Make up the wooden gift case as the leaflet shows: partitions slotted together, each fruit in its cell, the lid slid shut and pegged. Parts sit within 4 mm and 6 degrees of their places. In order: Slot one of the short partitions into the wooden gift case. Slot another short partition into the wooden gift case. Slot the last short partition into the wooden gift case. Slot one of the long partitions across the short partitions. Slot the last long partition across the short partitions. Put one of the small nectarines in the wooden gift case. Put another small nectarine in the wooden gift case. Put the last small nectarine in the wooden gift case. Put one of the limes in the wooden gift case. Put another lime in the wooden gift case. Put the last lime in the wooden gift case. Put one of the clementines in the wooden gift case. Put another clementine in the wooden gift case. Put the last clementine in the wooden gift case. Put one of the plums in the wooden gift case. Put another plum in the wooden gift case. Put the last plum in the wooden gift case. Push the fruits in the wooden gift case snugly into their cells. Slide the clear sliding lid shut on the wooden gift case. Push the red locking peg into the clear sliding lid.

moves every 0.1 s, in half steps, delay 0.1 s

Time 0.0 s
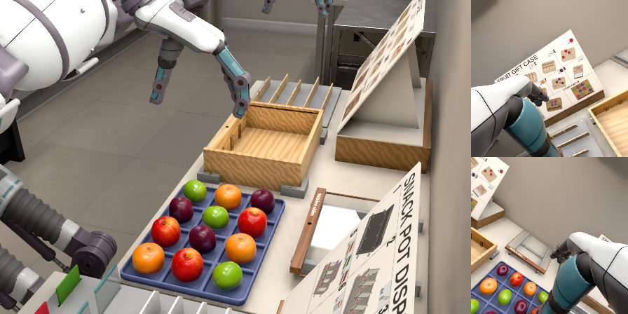C530 R483590451500600500597500475119t521486652i530630654m506630655e405572360 L536591585499600500403499526119t522514652i530370654m506370654e460601672

hold
B497501500
B488504498
B476508497
B464513495
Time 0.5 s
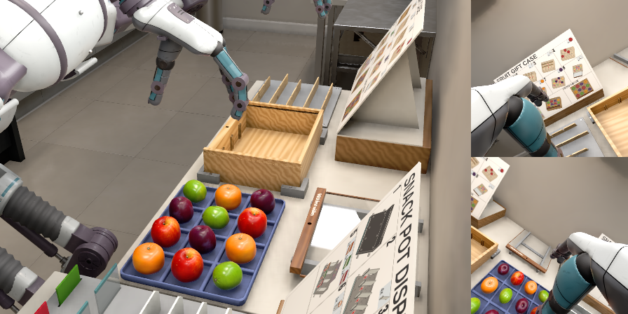C530 R481591452500600500597500475119t521486652i530630654m506630655e403572361 L535592586499600500403499526119t522514652i530370654m506370654e459601673

B454517494
B446519493
B441521492
B438522492
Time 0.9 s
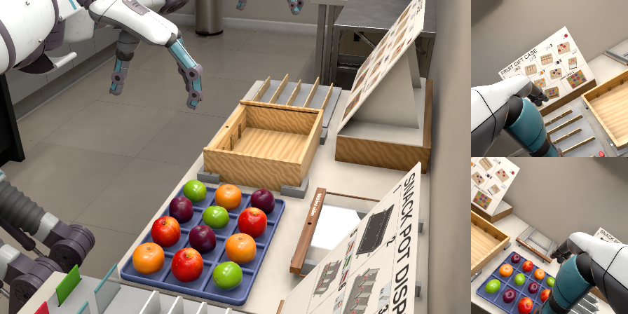C530 R461590462500600500596500473119t521486652i530630654m506630655e384572371 L517591595499600500404499528119t522514652i530370654m506370654e445601682

B438522492
B441521492
B446519493
B453517494
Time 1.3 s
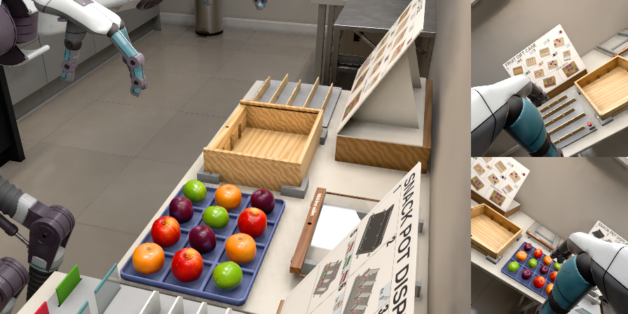C530 R436590475500600499596499471119t521486652i530630654m506630655e358572386 L495591607500600500405500530119t522514652i530370654m506370654e426601695

B462513495
B473510496
B485505498
hold
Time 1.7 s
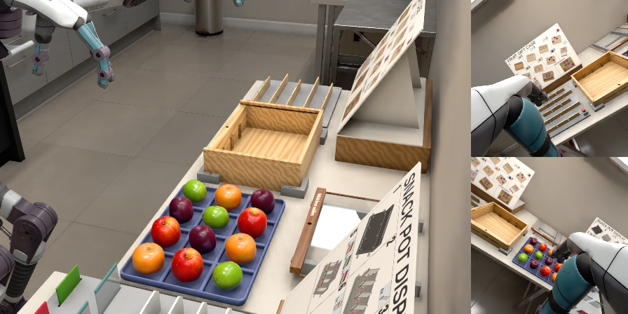C530 R422590483501600499595499470119t521486652i530630654m506630655e341572396 L483591614500600500405500531119t522514652i530370654m506370654e414601705

hold
hold
hold
hold
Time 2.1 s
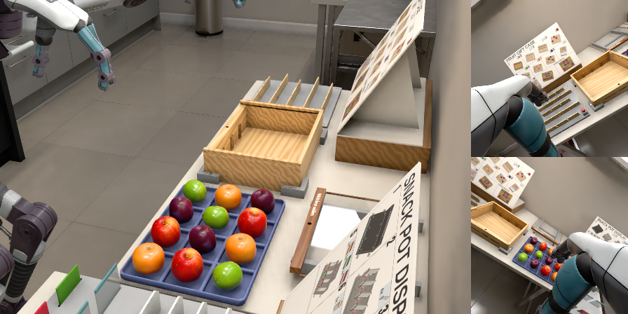C530 R423591482500600500595500470119t521486652i530630654m506630655e340572397 L484591613499600500405499531119t522514652i530370654m506370654e413601705

hold
hold
hold
hold
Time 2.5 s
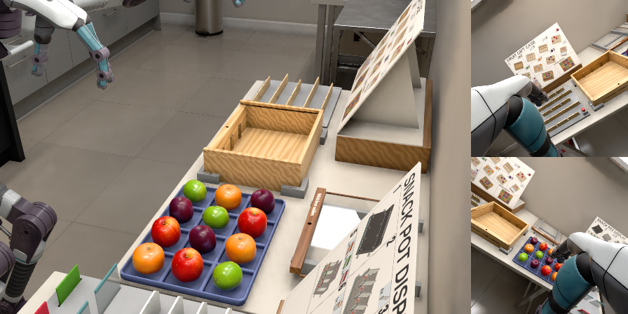C530 R423590483500600500595500470119t521486652i530630654m506630655e340572397 L484591614499600500405499531119t522514652i530370654m506370654e413601705

hold
hold
hold
Li502500500m501500500
Li503500500m502500500
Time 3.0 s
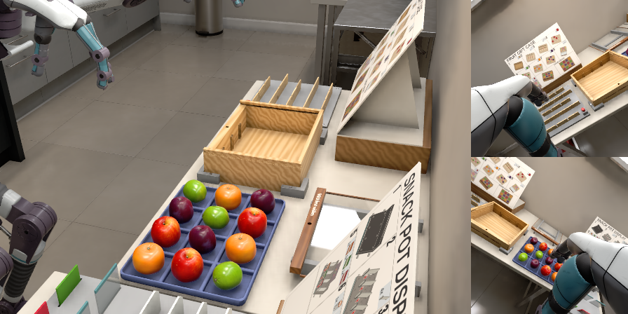C530 R423590483500600500595500470119t521486652i530630654m506630655e340572397 L484591614499600500405499531119t522514652i530370654m506370654e413601705

Li503500500m503500500
hold
hold
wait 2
L514518499t500499500i500504501m500501500
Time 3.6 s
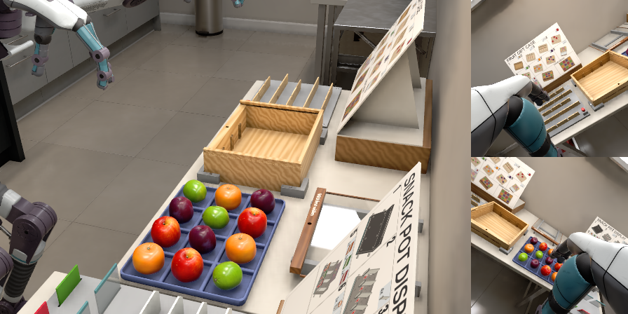C530 R423590483500600500595500470119t521486652i530630654m506630655e340572397 L484591614499600500405499531119t522514652i533371654m509370654e413601705

L530538498500500498500t500496501i500508501m500505500
L546560499t500492501i500510501m500508500
L558572498498500498500t500490501i501510500m500510500
L564580498498500496500t500489501i501510500m500511500
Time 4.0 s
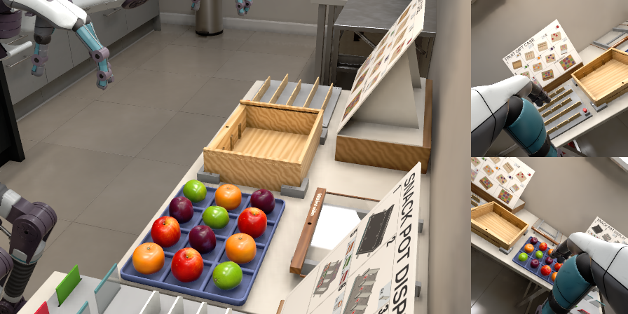C530 R422590483500600500595500470119t521486652i530630654m506630655e340572397 L489598613500600500405500531113t522510653i533379655m509374654e412603705

L566584498498500494500t500490500i500510500m500511500
L564586498t500489500i500511500m500511500
L562586496498500496500t500489500i500511500m500511500e498522500
L558588496498500496500t500489500i500511500m500511500
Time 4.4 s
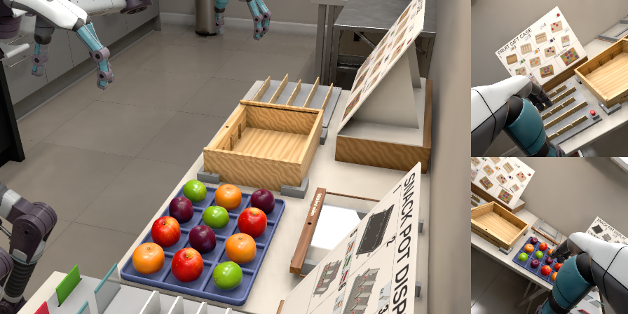C530 R423590483500600500595500470119t521486652i530630654m506630655e340572397 L503616613502600499405502531086t522496653i534392655m509388654e412609705

L554590498498500496500t500489500i500510500m500511500
L544592499498500496500t500490500i500511500m500511500
L532590498t500491500i500511500m500511500
L516572499t500491500i500511500m500511500
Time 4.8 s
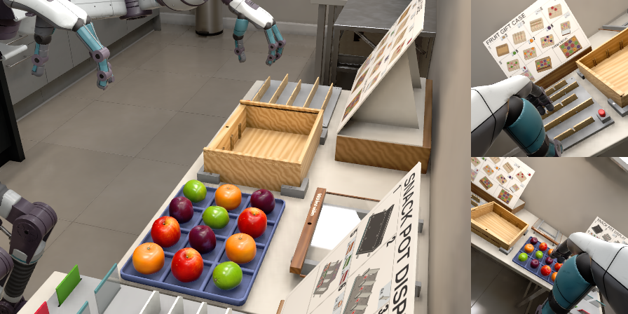C530 R423590483500600500595500470119t521486652i530630654m506630655e340572397 L514635613503600498405504532059t522483653i534405655m509402654e413614703

L504550500t500491500i500511500m500511500
L500524500t500490500i500511500m500511500
L500508500500500498500t500490500i500506500m500512500
Lt500489500i500505500m500505500
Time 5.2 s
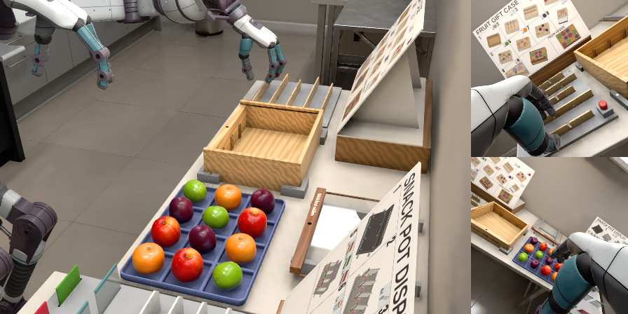C530 R423590483500600500595500470119t521486652i530630654m506630655e340572397 L516646613504600498405505532034t522472654i534419655m509416655e412617704

L500500500t500494500m500505500
Lt500496500
L500502500t500498499i500502499m500502499
L500512500t500492498i499504499m500504499
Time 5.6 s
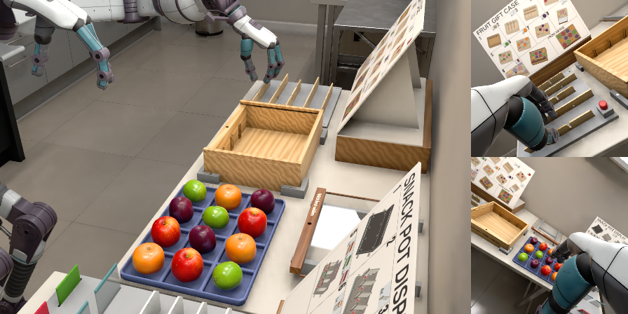C530 R423590483500600500595500470119t521486652i530630654m506630655e340572397 L516646612505600498405505532019t522463654i534424655m509423655e411617704

L500526500t499499500i500501500m501500500
L500538502t500496499i500502499m500502499
L500540502t500501501i500498501m500499501
L500534500i500498500
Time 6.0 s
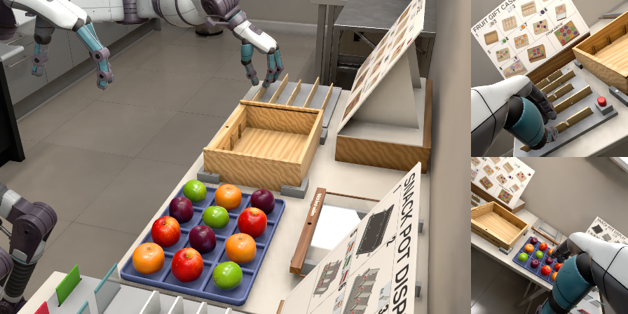C530 R423590483500600500595500470119t521486652i530630654m506630655e340572397 L516651613505600498405505532013t522459653i533426654m509425654e411618704

L500524500
L500514500e498496502
L500506500
hold
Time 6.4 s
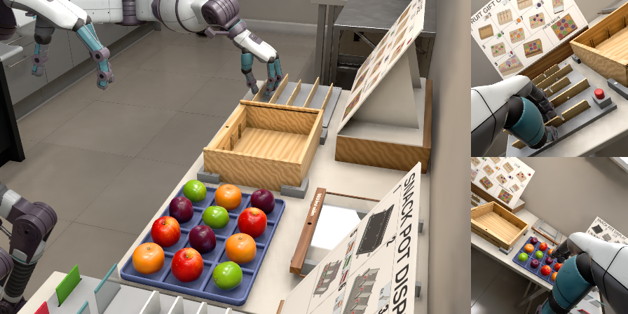C530 R423590483500600500595500470119t521486652i530630654m506630655e340572397 L516657613505600498405505532014t522459653i533424654m509425655e410619705

hold
hold
Lt500498500i500501500m500503500
Lt500495500i500504500m500506500
Lt500495500
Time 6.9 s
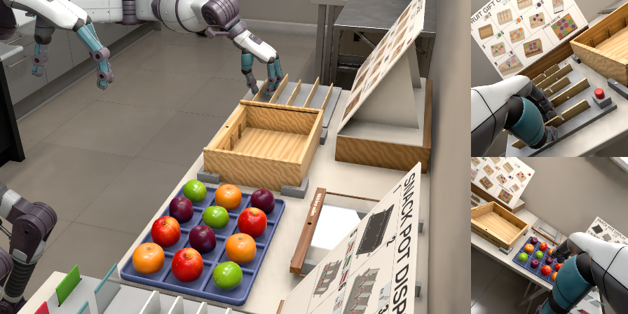C530 R423590483500600500595500470119t521486652i530630654m506630655e340572397 L516657613505600498405505532014t522459653i533424654m509425655e410619705

Lt500495500i500504500m500506499
Lt500495500i500505500m500506499
Lt499495500m500505500
Lt499500500i500505500m500499500
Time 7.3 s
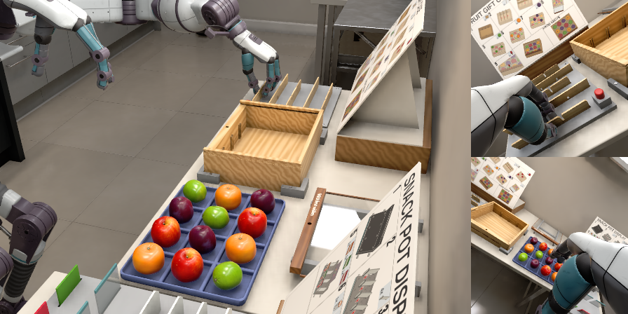C530 R423590483500600500595500470119t521486652i530630654m506630655e340572397 L516657613505600498405505532002t522454654i534429655m509432655e410619705

Lt500498499i500501500m500501499
Lt501488496i499504498m499506497
Lt502477491i498508496m499511494
L500498500t503471488i497512495m498514493
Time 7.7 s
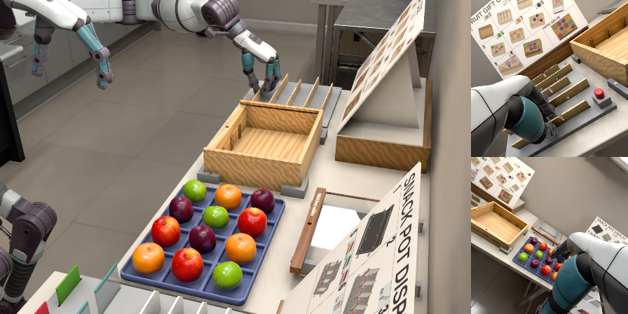C530 R423590483500600500595500470119t521486652i530630654m506630655e340572397 L516656613505600498405505532000t522453653i534432655m509433655e410619705

L500482500
L500462500m499514493
L500436500
L500418498i498512495
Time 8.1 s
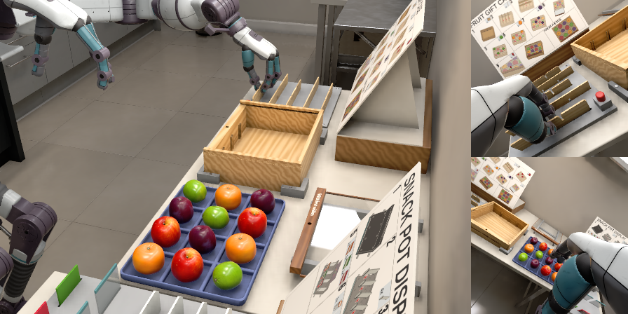C530 R423590483500600500595500470119t521486652i530630654m506630655e340572397 L516653613505600498405505532000t521451653i533433654m508434654e410618705

L499404490500504500500
L497404478500510500500
L497432454500522500500e538494469
L497468430500532500500e543506461
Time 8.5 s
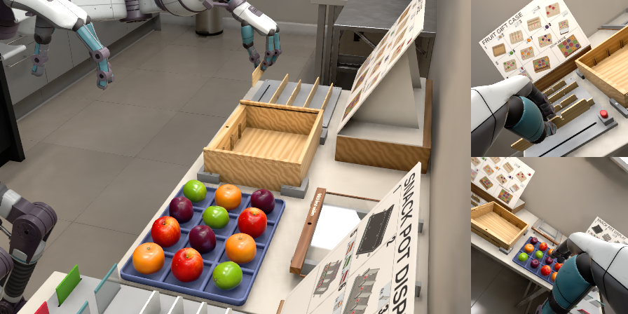C530 R423590483500600499595500470119t521486652i530630654m506630655e340572397 L516634610505600498406506535000t522451653i533433654m510434654e415616702

L497490420502536500500e543510459
L498496418500538500500
L498496418500538500500
L496498418500538502500
